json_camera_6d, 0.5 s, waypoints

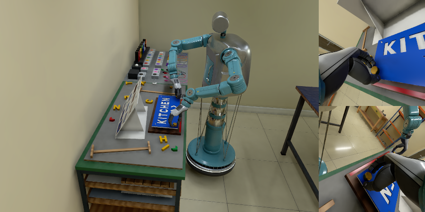R 141 -80 1974, -2 88 48, 26 47 -84, 40, tips 15 19 124, 23 75 125, 6 74 125. L 102 114 1640, -5 87 49, 84 -23 50, 35, tips 15 -22 124, 24 -72 125, 6 -71 125. Base. Camera 1820, 2 -86 -50
{"right": {"position": [0.141, -0.080, 1.974], "rotation": [0.966, -0.109, 0.235, 0.259, 0.471, -0.843], "gripper": 0.040, "thumb": [0.015, 0.019, 0.124], "index": [0.023, 0.075, 0.125], "middle": [0.006, 0.074, 0.125]}, "left": {"position": [0.102, 0.114, 1.640], "rotation": [-0.547, -0.433, 0.716, 0.835, -0.228, 0.500], "gripper": 0.035, "thumb": [0.015, -0.022, 0.124], "index": [0.024, -0.072, 0.125], "middle": [0.006, -0.071, 0.125]}, "base": [0.000, 0.000, 0.000]}

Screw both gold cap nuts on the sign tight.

{"right": {"position": [0.142, -0.080, 1.975], "rotation": [0.424, -0.450, 0.786, 0.906, 0.209, -0.369], "gripper": 0.040, "thumb": [0.014, 0.020, 0.124], "index": [0.023, 0.075, 0.125], "middle": [0.006, 0.075, 0.125]}, "left": {"position": [0.102, 0.114, 1.639], "rotation": [-0.802, -0.313, 0.509, 0.597, -0.364, 0.715], "gripper": 0.035, "thumb": [0.016, -0.021, 0.125], "index": [0.024, -0.072, 0.125], "middle": [0.006, -0.071, 0.125]}, "base": [0.000, 0.000, 0.000]}
